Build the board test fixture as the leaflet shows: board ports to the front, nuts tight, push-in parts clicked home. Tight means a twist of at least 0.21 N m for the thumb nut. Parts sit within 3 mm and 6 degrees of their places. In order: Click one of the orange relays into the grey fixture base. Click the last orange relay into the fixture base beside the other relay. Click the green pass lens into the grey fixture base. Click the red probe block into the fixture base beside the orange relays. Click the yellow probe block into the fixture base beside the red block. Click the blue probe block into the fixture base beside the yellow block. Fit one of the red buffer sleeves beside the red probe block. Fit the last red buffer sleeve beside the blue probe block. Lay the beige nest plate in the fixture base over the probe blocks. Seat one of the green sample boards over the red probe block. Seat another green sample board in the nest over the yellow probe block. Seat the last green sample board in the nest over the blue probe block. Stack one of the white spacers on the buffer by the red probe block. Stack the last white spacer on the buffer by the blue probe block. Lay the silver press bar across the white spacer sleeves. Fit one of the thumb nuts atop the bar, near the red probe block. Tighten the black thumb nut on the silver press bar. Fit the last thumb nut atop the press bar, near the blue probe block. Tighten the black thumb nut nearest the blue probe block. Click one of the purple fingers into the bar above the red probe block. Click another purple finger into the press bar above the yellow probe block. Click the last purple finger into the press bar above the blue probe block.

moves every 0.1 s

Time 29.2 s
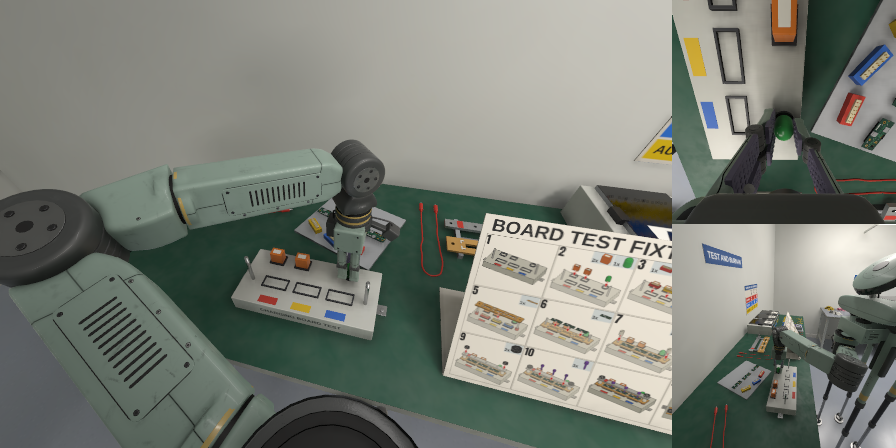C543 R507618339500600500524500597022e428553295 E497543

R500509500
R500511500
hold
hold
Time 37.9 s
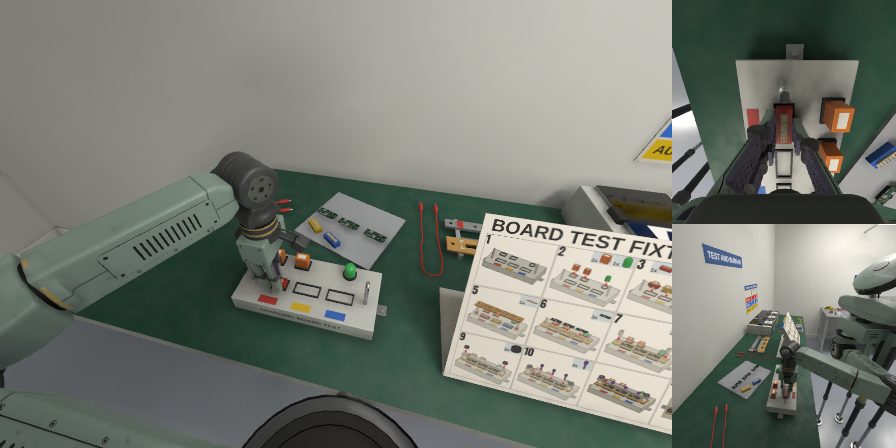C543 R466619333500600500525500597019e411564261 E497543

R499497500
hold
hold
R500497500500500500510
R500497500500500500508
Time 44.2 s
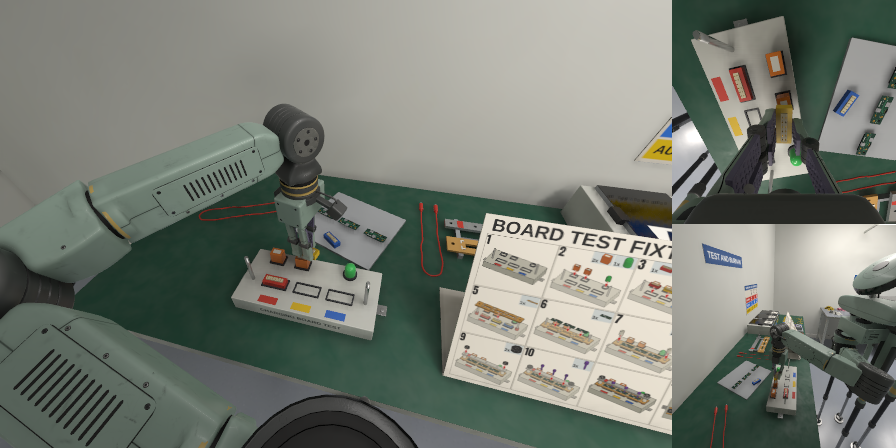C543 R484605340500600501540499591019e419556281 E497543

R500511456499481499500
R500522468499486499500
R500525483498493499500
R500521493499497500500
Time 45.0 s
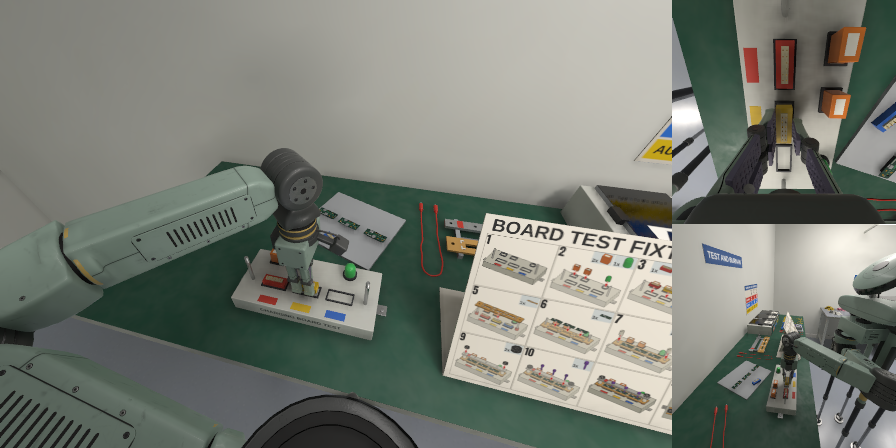C543 R484616328500600500524500597019e414559270 E497543

hold
hold
hold
R500503500500501500500
R501506500
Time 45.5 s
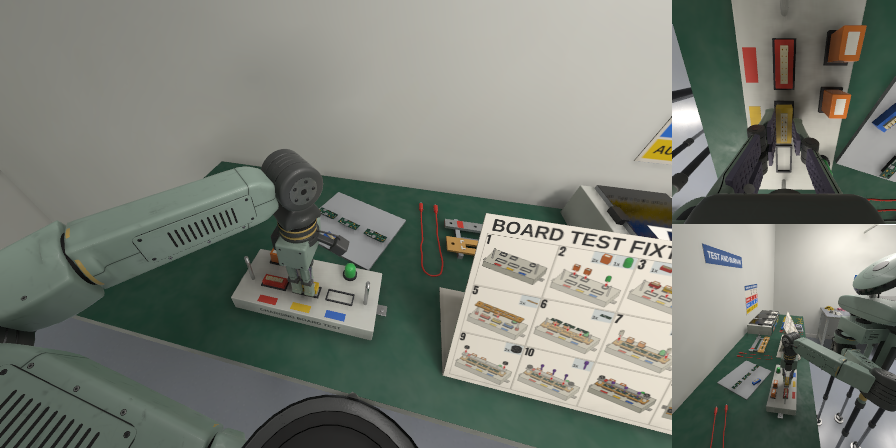C543 R484617328500600500525500597019e414559271 E497543

R501507500
R500506500
R500506500
R500507500
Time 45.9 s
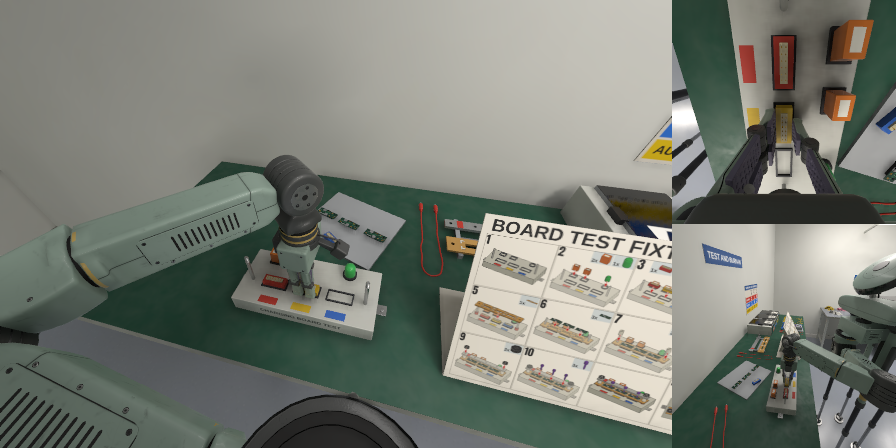C543 R484618329500600500525500597019e414560271 E497543

R500509500
R500511500
hold
R500509501
R500504501
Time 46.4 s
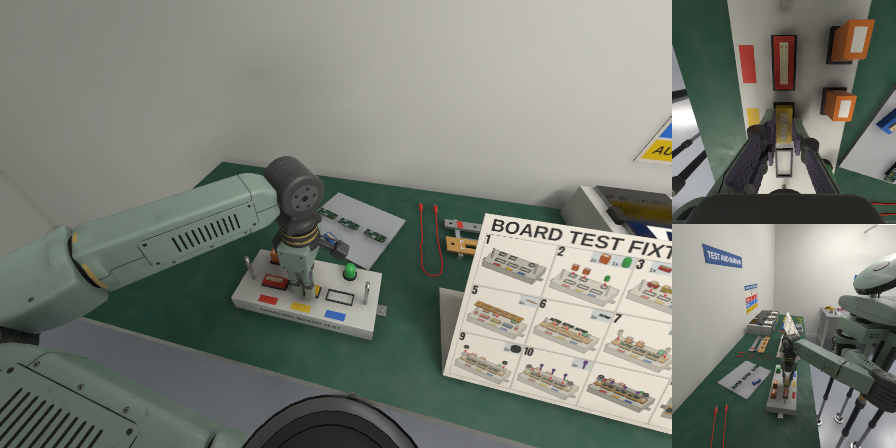C543 R484619329500600500525500597019e414560272 E497543

R500499500
R500497500
hold
hold
R500497501500500500510
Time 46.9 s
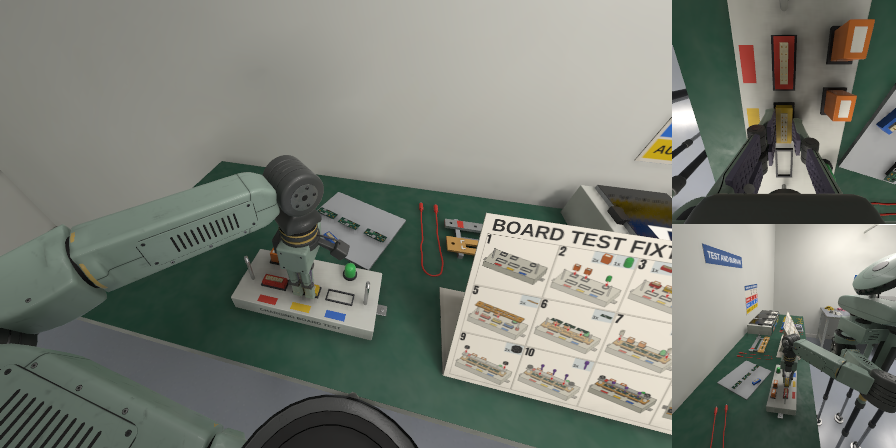C543 R484618328500600500525500597019e414560271 E497543

R500497501500500500508
hold
hold
hold
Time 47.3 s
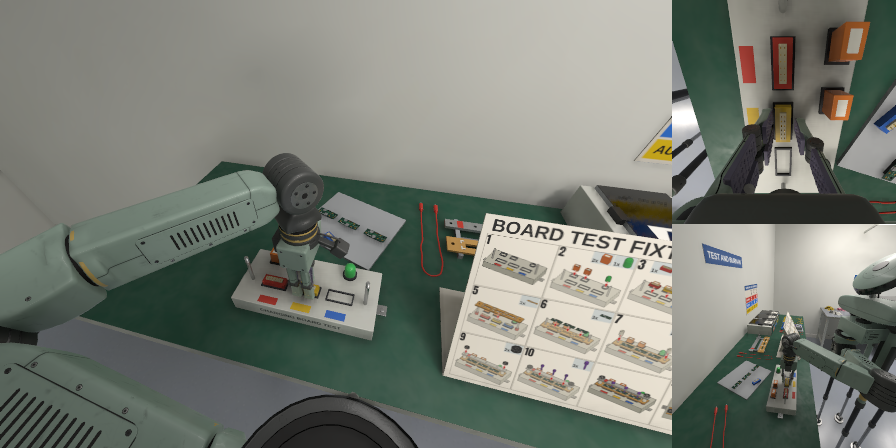C543 R484618329500600500525500597027e414560271 E497543

hold
R500490499
R501480501500501500500
R503475509500504500500
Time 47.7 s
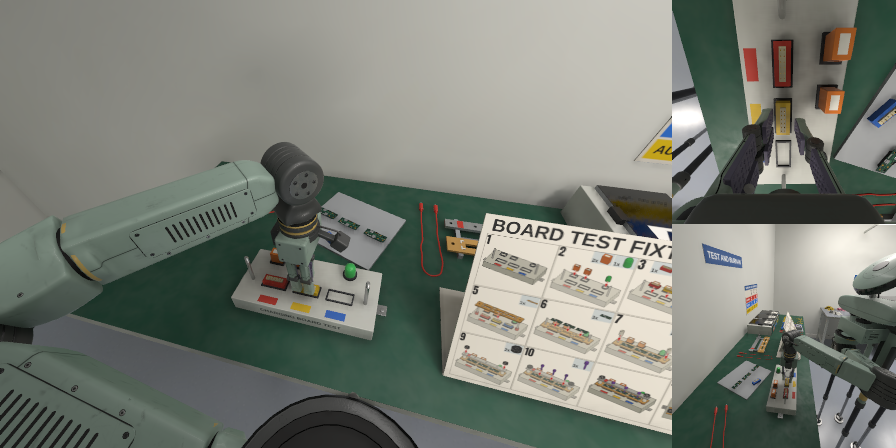C543 R484612329500600500526500597027e415558271 E497543

R505477518500507500503
R509486531500513500500
R512494543500518500503
R514501549500520500500
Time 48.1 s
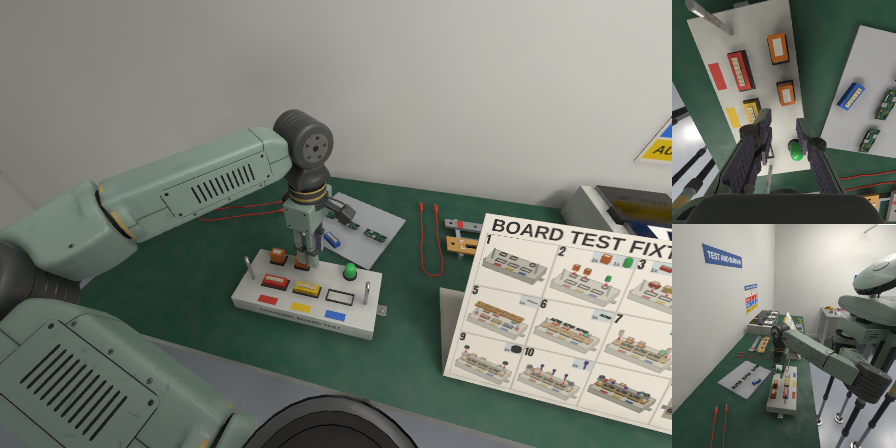C543 R488607344501600500545500589031e419556282 E497543

R514505549500521500500
R514511546501521501500
R513518545501521500500
R511522538501518500500
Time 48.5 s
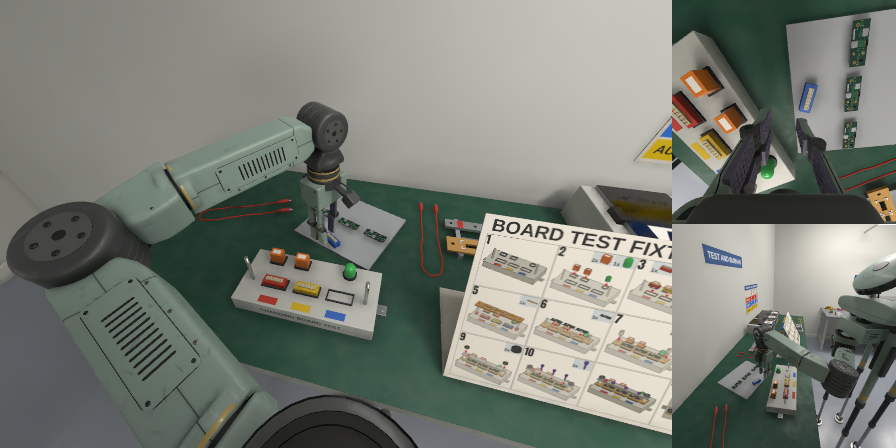C543 R494612362500600499569501572032e428561299 E497543

R509522532501516500500
R507517523502512500500
R504511515502507500500
R501506507501503500500
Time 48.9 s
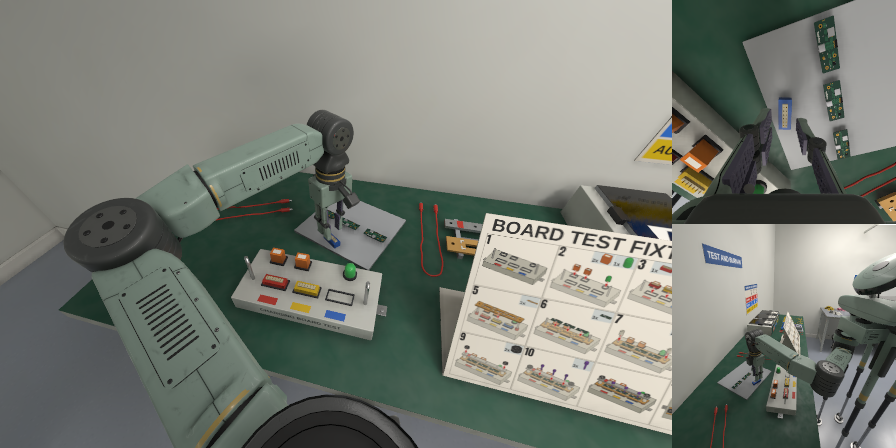C543 R496618371500600500579500561031e433565307 E497543

R500502502
hold
hold
hold
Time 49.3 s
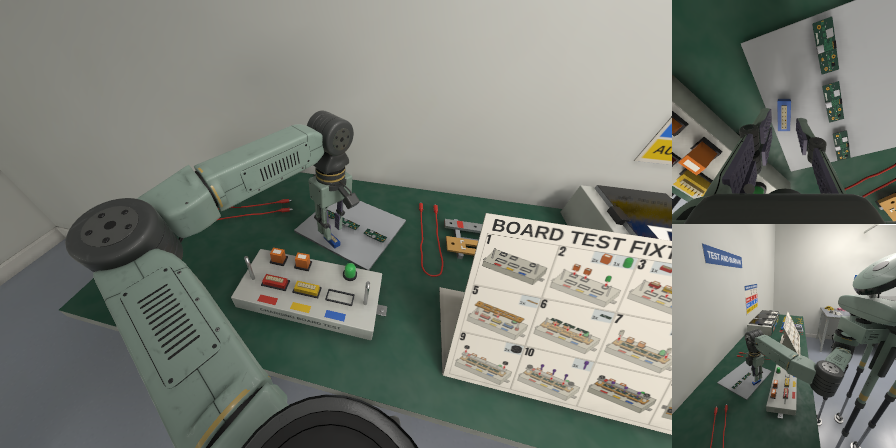C543 R496618371500600500580500561031e434565307 E497543

R500509500
R500518500
R500521500
R500517500
